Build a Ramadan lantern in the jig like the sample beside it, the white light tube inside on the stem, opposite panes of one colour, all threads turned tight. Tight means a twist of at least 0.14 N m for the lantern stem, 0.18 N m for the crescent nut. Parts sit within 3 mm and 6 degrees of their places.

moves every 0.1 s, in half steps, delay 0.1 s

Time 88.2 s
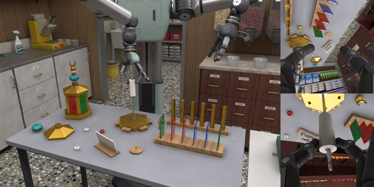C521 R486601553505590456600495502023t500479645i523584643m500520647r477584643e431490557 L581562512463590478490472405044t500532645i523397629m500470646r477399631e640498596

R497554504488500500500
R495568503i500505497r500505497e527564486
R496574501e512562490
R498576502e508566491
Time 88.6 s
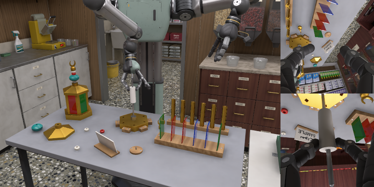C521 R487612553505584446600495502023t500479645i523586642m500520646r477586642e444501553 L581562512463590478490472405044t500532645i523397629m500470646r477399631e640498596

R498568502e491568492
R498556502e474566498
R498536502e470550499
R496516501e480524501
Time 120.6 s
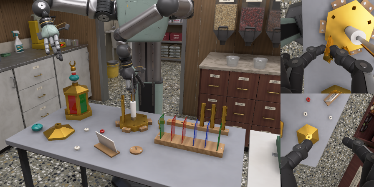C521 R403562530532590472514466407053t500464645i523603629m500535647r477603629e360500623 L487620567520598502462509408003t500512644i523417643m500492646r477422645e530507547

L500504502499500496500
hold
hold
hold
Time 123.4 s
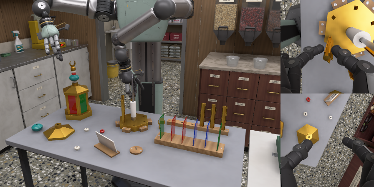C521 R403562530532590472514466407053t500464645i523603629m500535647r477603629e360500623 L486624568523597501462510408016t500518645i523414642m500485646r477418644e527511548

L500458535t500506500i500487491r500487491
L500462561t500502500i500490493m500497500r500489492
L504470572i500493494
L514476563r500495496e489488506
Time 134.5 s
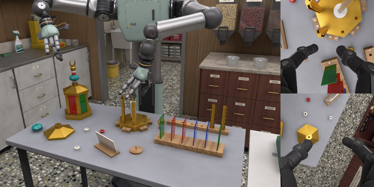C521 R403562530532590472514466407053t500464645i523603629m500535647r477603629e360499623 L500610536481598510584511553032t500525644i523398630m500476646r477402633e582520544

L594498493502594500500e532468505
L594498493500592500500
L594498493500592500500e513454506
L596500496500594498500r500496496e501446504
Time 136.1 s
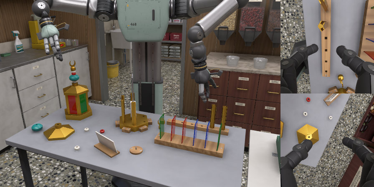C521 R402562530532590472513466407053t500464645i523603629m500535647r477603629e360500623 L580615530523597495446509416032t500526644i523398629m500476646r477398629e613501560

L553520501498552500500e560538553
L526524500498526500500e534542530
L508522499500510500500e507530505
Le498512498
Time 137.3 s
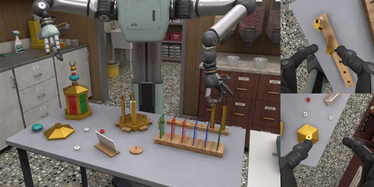C521 R403562530532590472514466407053t500464645i523603629m500535647r477603629e360500623 L589621530520597488422508438032t500526644i523398629m500476646r477397629e627511571

hold
L500514502t500499500m500501500
L498528500t500496500m500504500
L498526500
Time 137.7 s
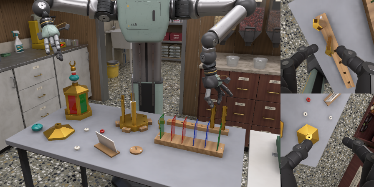C521 R403562530532590472514466407053t500464645i523603629m500535647r477603629e360500623 L589623530520597488422508438031t500525644i523398629m500477646r477397629e627511571

L500518500t500496500m500504500e497518493
L502510502t500496500m500504500e500514498
Lm500504500e500506498
Lt500496500m500504500
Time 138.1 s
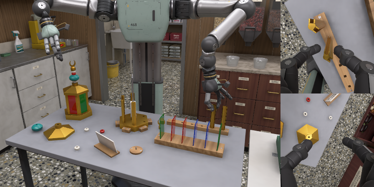C521 R403562529532590472514466407053t500464645i523603629m500535647r477603629e360500623 L589627529520597488422508438021t500521644i523398629m500482646r477397629e626515570

Lm500504500
Lt500496500m500504500
Lm500504500
Lt500496500m500504500
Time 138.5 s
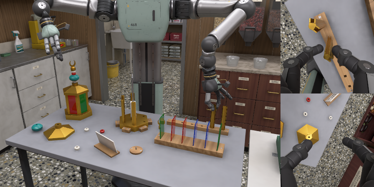C521 R403562530532590472514466407053t500464645i523603629m500535647r477603629e360500623 L589627530520597488422508438013t500517644i523398629m500486646r477397629e626515570

Lm500505500
Lt500496500m500505500
L502496502t500499501m500502500
L502478502t500493497i500502502m500512494r500502502
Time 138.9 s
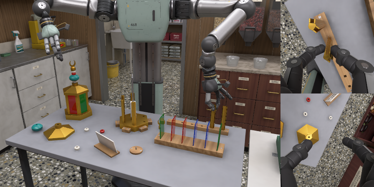C521 R403562530532590472514466407053t500464645i523603629m500535647r477603629e360500623 L589627530520597488422508438007t500514645i523398629m500490647r477397629e626515570

L497460504t500485493i500506505m500524487r500505504
L478452509500502500500t500479488i500506505m500531480r500506505
L457454517500508500500i500506505m500530481r500506505
L426464528500514498500t500479489i500506505m500531481r500506505
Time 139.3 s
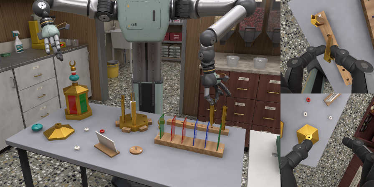C521 R403561530532590472514466407053t500464645i523603629m500535647r477603629e360500623 L586619531520597487421508439003t500512644i523403634m500492646r477402633e627512571

L398476538502518498500t500480490i500507505r500506505
L386484540502520500500i500507505r500507505e420484432
L382486541502520500500e406472430
L383488543502520500500i500506503e386466430
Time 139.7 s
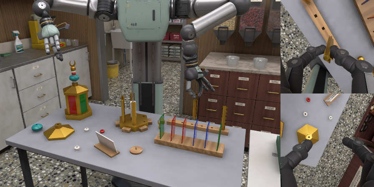C521 R403561529532590472514466407053t500464645i523603629m500535647r477603629e360500623 L564614538518597485414509450003t500512644i523410639m500492646r477409639e615509560

L383492547502522500500i500504502r500502501e378476439
L383494545502522500500i500504502r500502501e371474448
L383496545502520500500i500505503r500503502e363478459
L384496542502520500500r500504502e371490470
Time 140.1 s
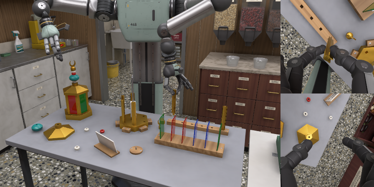C521 R403561530532590472514466407053t500464645i523603629m500535647r477603629e360500623 L538612547516597484407510465003t500512644i523415642m500492646r477413641e589503547

L383502543502522500500e369502482
L386502542502522502500e369486496
L392504543502520502500r500503501e373490507
L413510534502516500500
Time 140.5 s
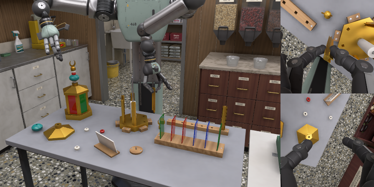C521 R402562530532590472514466407053t500464645i523603629m500535647r477603629e360500623 L512613555513598483402510480003t500512644i523419644m500492646r477417643e559500542

L437516526502512500500r500503501
L469526513r500504502
L493532505
L504522501
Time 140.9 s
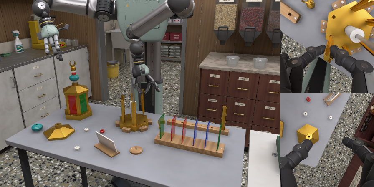C521 R402562530532590472513466407053t500464645i523603629m500535647r477603629e360500623 L500619560513598483401510487003t500512644i523419645m500492646r477422645e542505544

hold
L502498502
hold
hold
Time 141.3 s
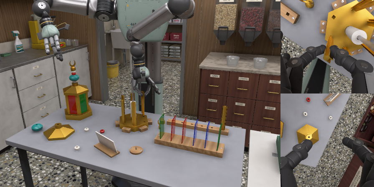C521 R403562530532590472514466407053t500464645i523603629m500535647r477603629e360500623 L500620560512598483401510487003t500512644i523419645m500492646r477422645e542506544

hold
hold
hold
L504498501
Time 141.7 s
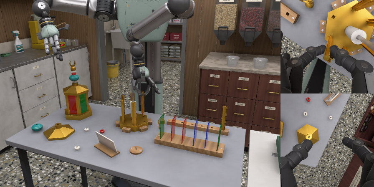C521 R403562530532590472513466407053t500464645i523603629m500535647r477603629e360500623 L500620560512598483401510487003t500512644i523419645m500492646r477423645e542506544

L504498501
hold
hold
L504500503502500502500
L504504503
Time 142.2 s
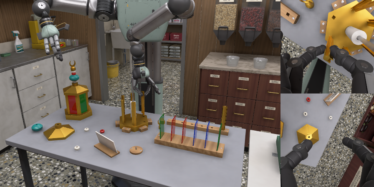C521 R403562530532590472514466407053t500464645i523603629m500535647r477603629e360500623 L500620559512598483401510487003t500512644i523419645m500492646r477423645e543505544

L504502503502500500500
hold
hold
hold
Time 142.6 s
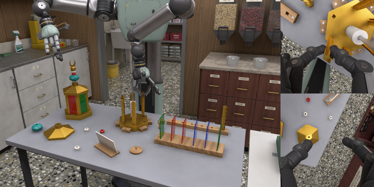C521 R403562530532590472514466407053t500464645i523603629m500535647r477603629e360500623 L501620560512598484401510487003t500512644i523419645m500492646r477423645e544506543

hold
hold
L502502500
hold
L502506502500502500500
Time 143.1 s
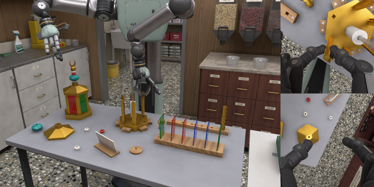C521 R403562530532590472513466407053t500464645i523603629m500535647r477603629e360500623 L500621559512598484401510487003t500512644i523419645m500492646r477423645e544506543

L502508502
L502508502
L502508502
L501508504
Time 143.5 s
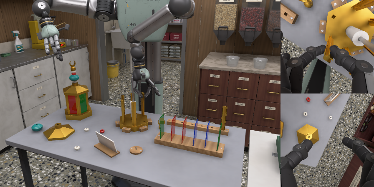C521 R403562530532590472514466407053t500464645i523603629m500535647r477603629e360500623 L500622559512598484401510488003t500512644i523419645m500492646r477423645e543507543

L502508502
L502506502
L502506502
hold
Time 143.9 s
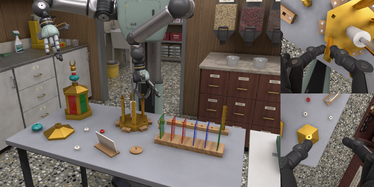C521 R403562530532590472514466407053t500464645i523603629m500535647r477603629e360500623 L500625560512598484401510488003t500512644i523419645m500492646r477423645e543509543

hold
L504502501t500485493m500524487
Lt500495498m500509497
Lt500501500m500500501
Lm500499500
Lt500501500
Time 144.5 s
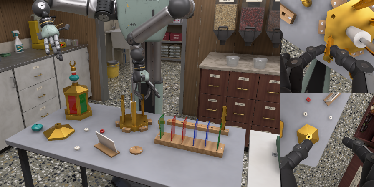C521 R403562530532590472514466407053t500464645i523603629m500535647r477603629e360500623 L500625559511598484401510488005t500513644i523419645m500490647r477423645e543509543

Lt500501500m500500499
L502498502t500503500m500498499
L502494502t500508500i500493496m500492499r500492496
L504478503t500513501i500488493m500487500r500486492
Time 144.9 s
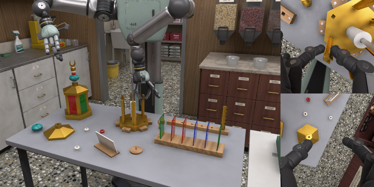C521 R403562530532590472514466407053t500464645i523603629m500535647r477603629e360500623 L500625559512598484401510488008t500515644i523419645m500489646r477423645e543510543

L506460501t500510501i500487492r500483489
L521440495498494500500t500505501i500489492r500487491
L540434488498490500500i500492494r500488491
L568450479498488500500i500492494r500492494
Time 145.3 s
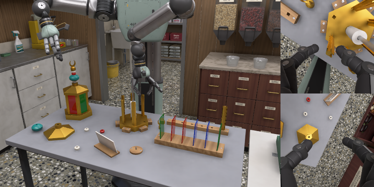C521 R402562530532590472514466407053t500464645i523603629m500535647r477603629e360500623 L502617559512598484401510486031t500525645i523406637m500477646r477406636e546504543

L592474471500486500500i500494495e591470499
L609490463500482500500r500497498e609478502
L618496461498482500500i500497498
L620498461498482500500
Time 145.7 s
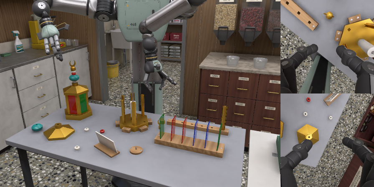C521 R403562530532590472514466407053t500464645i523603629m500535647r477603629e360500623 L520610553514598484404509475032t500525645i523399631m500476646r477398630e565496543

L618498461498482500500
L618500461498484500500
L618500461498484500500
L618500461498482500500e615518554
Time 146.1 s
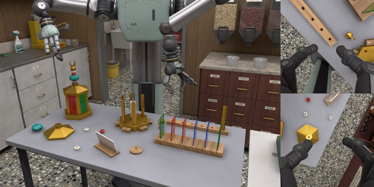C521 R403562530532590472514466407053t500464645i523603629m500535647r477603629e360500623 L545610544515598485408509463032t500525645i523398629m500476646r477397629e593496549

L620504461498482500500e608524560
L618510461498482500500e593530562
L618514461496482497500e585540563
L618518461496482497500
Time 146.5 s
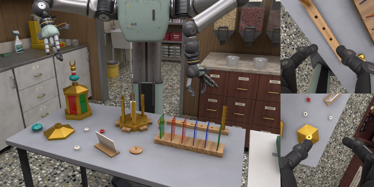C521 R403562530532590472514466407053t500464645i523603629m500535647r477603629e360500623 L571611535517598486413508451032t500525645i523398629m500476646r477397629e617500563

L614522462498482500500e556538554
L596522469498486500500e538530541
L577520476498488498500e524524526
L545522485e511526510
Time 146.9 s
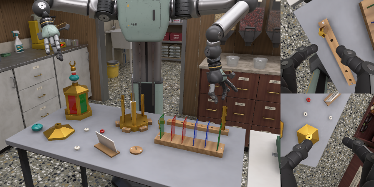C521 R403562530532590472514466407053t500464645i523603629m500535647r477603629e360500623 L595616527520597488420508440032t500525645i523397629m500476646r477397629e630508575

L517526495e500524498
L502518500e498518498
L500504500e498508498
Le498502498
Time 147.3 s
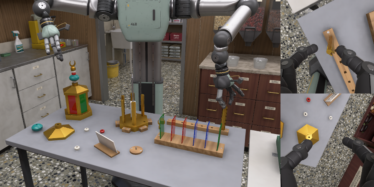C521 R403562530532590472514466407053t500464645i523603629m500535647r477603629e360500623 L601621525521597488422509438032t500525645i523397629m500476646r477397629e632513577

hold
hold
hold
L497500504
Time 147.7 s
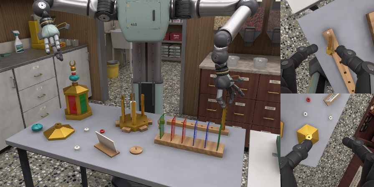C521 R403561530532590472514466407053t500464645i523603629m500535647r477603629e360500623 L601621525521597488422509438032t500525645i523397629m500476646r477397629e632513577

hold
L498498502
hold
hold
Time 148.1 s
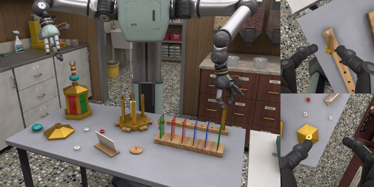C521 R403562530532590472514466407053t500464645i523603629m500535647r477603629e360500623 L601621525521597488422509438032t500525645i523397629m500476646r477397629e632513577

hold
L500514502t500496500m500503500
L500528500t500495500m500504500
L500528500t500495500
L500520502t500495500m500504501
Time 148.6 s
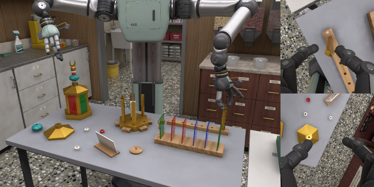C521 R403562530532590472514466407053t500464645i523603629m500535647r477603629e360500623 L601624525521597488422509438027t500523645i523397629m500478646r477397629e631514576

Lt500495500m500504500
L502502502t500495500m500505500
Lt500495500m500505500
Lt500495500m500505500
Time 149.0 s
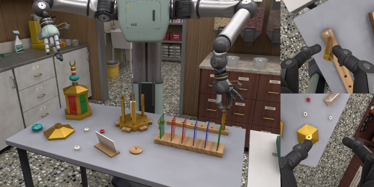C521 R403562530532590472514466407053t500464645i523603629m500535647r477603629e360500623 L601627524521597488422509438017t500517645i523397629m500482647r477397629e630515575

L500498502t500495500m500505500
Lt500495500m500505500
Lt500495500m500505500
Lt500496498m500506497
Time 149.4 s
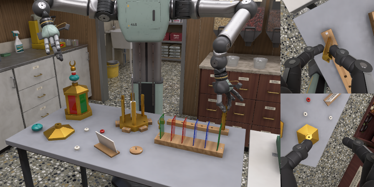C521 R403562530532590472514466407053t500464645i523603629m500535647r477603629e360500623 L601627524521597488422509438007t500512645i523397629m500487647r477397629e630515575

Lt500488494i500504504m500519490r500503502
L502496502t500481489i500506505m500530482r500506505
L502478502t500479488i500506505m500532481r500506505
L495458503i500506505r500506505
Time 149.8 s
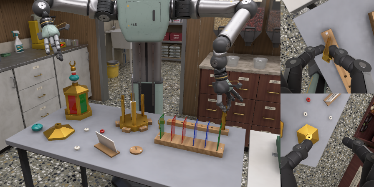C521 R403562530532590472514466407053t500464645i523603629m500535647r477603629e360500623 L601627524521597488422509438003t500510644i523400632m500489646r477400632e630515575

L479450507500510500500i500506505m500532481r500506505
L454452509500526500500i500507505r500507505e493474493
L421460513500544500500r500507505
L393470519502558500500
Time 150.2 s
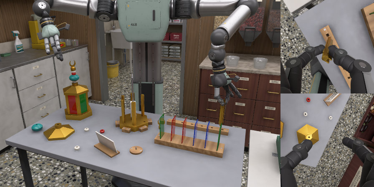C521 R403561530532590472514466407053t500464645i523603629m500535647r477603629e360500623 L596618525519597486417508445003t500510644i523408638m500489646r477407637e631511576

L381480521502564500500i500505503r500504502
L375482520502568500500i500505503r500501501
L375486520502568498500i500505503r500501501e439486441
L377488520502566500500i500504502r500502501e433486442
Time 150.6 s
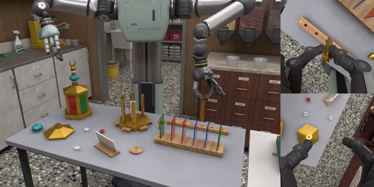C521 R403562530532590472514466407053t500464645i523603629m500535647r477603629e360500623 L567612529510597479401509495003t500510644i523414642m500489646r477412641e619508564

L377492522502566500500r500500499e424492443
L375494522502568500500e422496446
L377496520502568500500i500503501r500495497e413500449
L379498520502566500500e412500455
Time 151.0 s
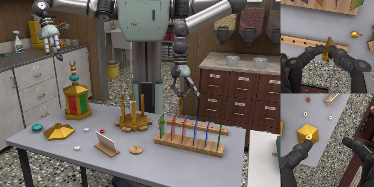C521 R403562530532590472514466407053t500464645i523603629m500535647r477603629e360500623 L543611532501598478408510539003t500510644i523417643m500489646r477417644e607506555

L385502521500562500500e413502461
L395504521500554500500i500503501
L406504527500534500500
L419508533
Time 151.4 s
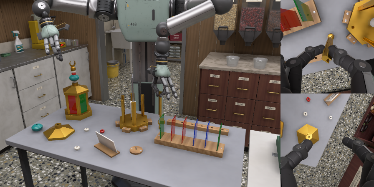C521 R402562530532590472514466407053t500464645i523603629m500535647r477603629e360500623 L517612536492598480436510576003t500510644i523421644m500489646r477412641e588506546

L431516537
L444522533
L466528519
L488532508
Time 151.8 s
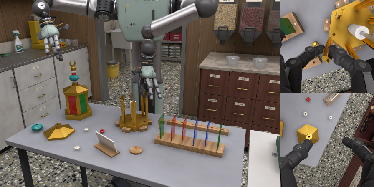C521 R402562530532590472514466407053t500464645i523603629m500535647r477603629e360500623 L501615543492598481440510579003t500510644i523422645m500489646r477411640e571510542

L502520502
hold
hold
hold
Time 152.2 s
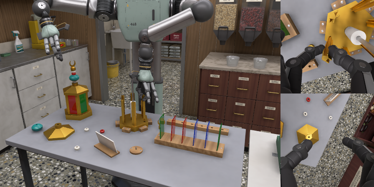C521 R403562529532590472514466407053t500464645i523603629m500535647r477603629e360500623 L500620544491598481439510579003t500510644i523422645m500489646r477411640e568514542

L502498502
hold
hold
hold
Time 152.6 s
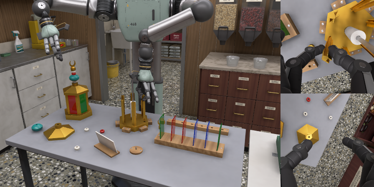C521 R402562530532590472513466407053t500464645i523603629m500535647r477603629e360500623 L499620544491598481439510579003t500510644i523422645m500489646r477411640e568514542

hold
L506498503
hold
hold
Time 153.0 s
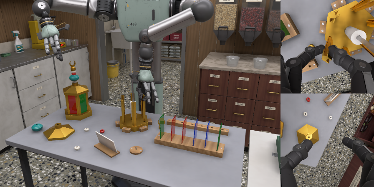C521 R403562530532590472514466407053t500464645i523603629m500535647r477603629e360500623 L500620544491598481439510579003t500510644i523422645m500489646r477411640e569514542

hold
L500502502500502500500
L499504504498504502500
L499502504
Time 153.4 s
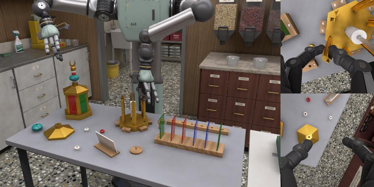C521 R403562530532590472514466407053t500464645i523603629m500535647r477603629e360500623 L500620544491598481440510579003t500510644i523422645m500489646r477411640e569514542

L502500502
hold
hold
L502500502
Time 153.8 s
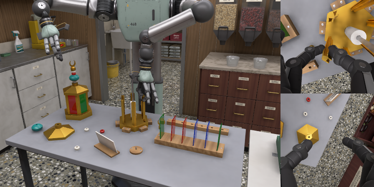C521 R403562530532590472514466407053t500464645i523603629m500535647r477603629e360500623 L499621544490598480441511580003t500510644i523422645m500489646r477411640e569514542

L502502502500500498500
L502504502
L502504502
L502506502
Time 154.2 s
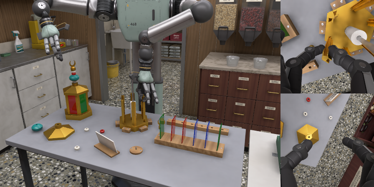C521 R403562530532590472514466407053t500464645i523603629m500535647r477603629e360500623 L499621544491598480441511580003t500510644i523422645m500489646r477411640e568515541

L502508502
L502508502
L502506502
L502506502
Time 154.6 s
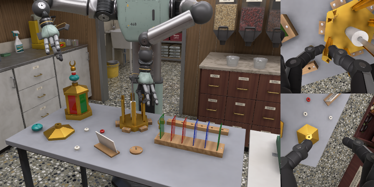C521 R403562530532590472514466407053t500464645i523603629m500535647r477603629e360500623 L499623544491598480441511580003t500510644i523422645m500489646r477411640e567516541

L504508503
L504506503
hold
hold
